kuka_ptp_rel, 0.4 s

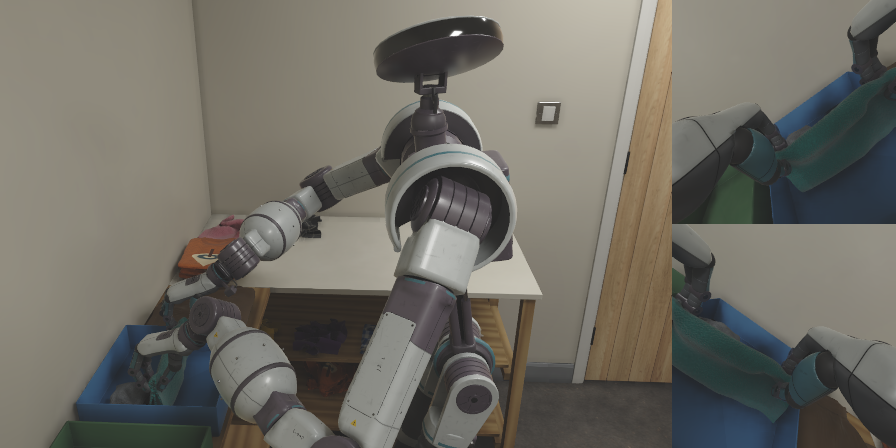R joints 58 45 -77 116 10 -70 75, 639 -95 913, 22 0 -98, 97 7 22, 5, tips 28 45 154, 29 73 155, 6 70 153. L joints 32 37 -43 117 7 -72 49, 633 122 911, 21 0 -98, -98 7 -21, 5, tips 19 -47 153, 29 -72 155, 5 -72 154. Torso joints 561. Base. Camera 166 1254 1815, 5 -91 -41, -100 -5 0

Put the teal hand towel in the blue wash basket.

R: PTP_REL {A1 -2.53, A2 0.56, A3 -0.63, A4 1.09, A5 -2.55, A6 0.25, A7 1.06}
R: GRIP(0.0)
L: PTP_REL {A1 -3.09, A2 0.67, A3 -0.36, A4 1.09, A5 -2.10, A6 1.14, A7 1.25}
L: GRIP(0.0)
